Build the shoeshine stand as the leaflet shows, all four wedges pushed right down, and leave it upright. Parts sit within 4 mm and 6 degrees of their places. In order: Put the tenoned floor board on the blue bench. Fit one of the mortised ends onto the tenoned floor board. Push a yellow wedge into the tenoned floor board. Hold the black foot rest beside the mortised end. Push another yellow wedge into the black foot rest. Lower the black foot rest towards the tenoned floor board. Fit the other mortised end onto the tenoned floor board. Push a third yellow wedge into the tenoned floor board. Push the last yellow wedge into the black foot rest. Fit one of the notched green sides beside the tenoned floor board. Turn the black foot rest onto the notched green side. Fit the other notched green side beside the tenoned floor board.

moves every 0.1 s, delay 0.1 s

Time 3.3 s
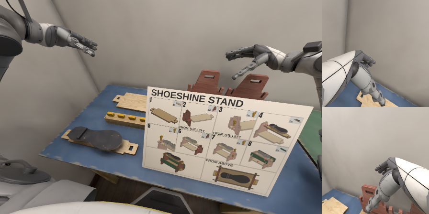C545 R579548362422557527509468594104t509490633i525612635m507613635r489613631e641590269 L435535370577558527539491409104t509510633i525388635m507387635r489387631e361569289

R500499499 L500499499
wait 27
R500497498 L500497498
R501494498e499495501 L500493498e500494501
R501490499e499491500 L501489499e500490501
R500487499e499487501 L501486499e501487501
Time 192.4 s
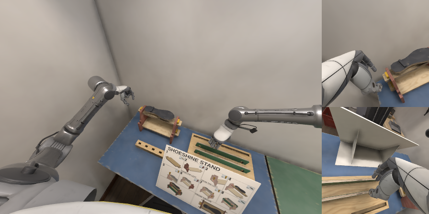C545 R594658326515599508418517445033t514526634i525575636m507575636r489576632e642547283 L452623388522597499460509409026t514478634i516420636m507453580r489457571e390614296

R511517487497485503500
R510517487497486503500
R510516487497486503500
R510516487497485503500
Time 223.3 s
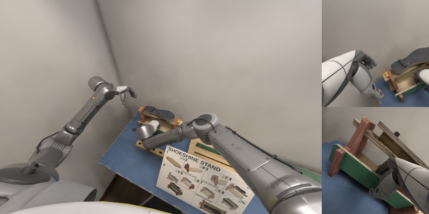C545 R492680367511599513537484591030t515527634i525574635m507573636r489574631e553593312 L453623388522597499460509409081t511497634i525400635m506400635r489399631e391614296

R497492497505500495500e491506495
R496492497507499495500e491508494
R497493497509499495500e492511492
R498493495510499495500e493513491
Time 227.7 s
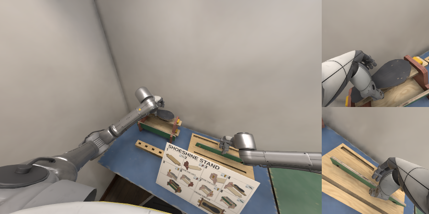C545 R607678327490597476539526589030t515527634i525574635m507573636r489574631e650566265 L501640383509599496458500409081t511497634i525400635m506400635r489399631e424625308

hold
hold
L499509499
L499519499
L499525499
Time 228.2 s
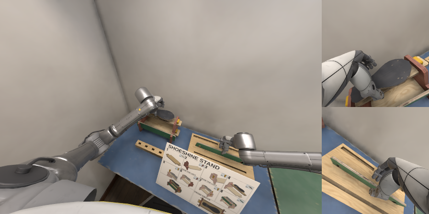C545 R607678327490597476539526589030t515527634i525574635m507573636r489574631e650566265 L501642383509599496458500409081t511497634i525400635m506400635r489399631e424625308

L499526498
L499523498
L499518499
L499509499
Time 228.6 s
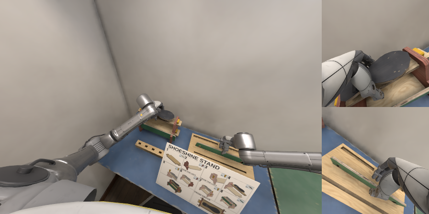C545 R607678327490597476539526589030t515527634i525574635m507573636r489574631e650566265 L501653383509599496458500409081t511497634i525400635m506400635r489399631e424628303

L499502499
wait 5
Lt500498500i500504500m500503500r500503500
Lt501494500i500507500m500507500r500506500
Lt501491500i500510500m500510500r500509500
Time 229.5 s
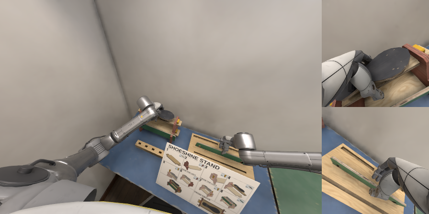C545 R607678327490597476539526589030t515527634i525574635m507573636r489574631e650566265 L501656383509599496458500409080t511497634i525401635m506401635r489400631e424629302

Lt502489500i500510500m500511500r500510500
Lt502489500i500511500m500511500r500511500
Lt502490500i500511500m500511500r500511500
Lt500502500i500501500m501500500r500505500
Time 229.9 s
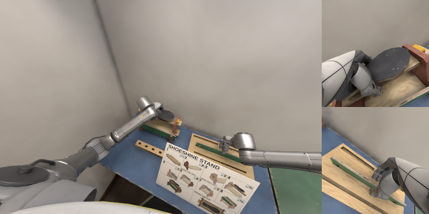C545 R607678327490597476539526589030t515527634i525574635m507573636r489574631e650566265 L501655383509599496458500409056t513486634i525414635m506414635r489412631e424629302

Lt500490499i500504499m500501499r500501500
Lt502477496i499510498m500504498r500502499
Lt503467493i499516497m500508498r500504499
Lt502469493m500508498
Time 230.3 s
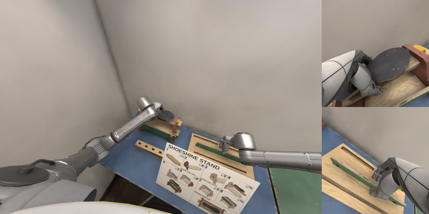C545 R607678327490597476539526589030t515527634i525574635m507573636r489574631e650566265 L501656383509599496458500409053t513485634i525416635m507415635r489415631e424629302

Lt503467493i499519497m500511498
Lt503468493
Lt503468493
Lt503467492
Lt503467492i498518497
L499499499500500500500t503467492m499510498
Lt503467493
Lt503468493
Lt503468493
Lt503468493i499517497
Lt502469493
L499496499t502469493
L499489499t502470493
L495479496500501500500t502470494
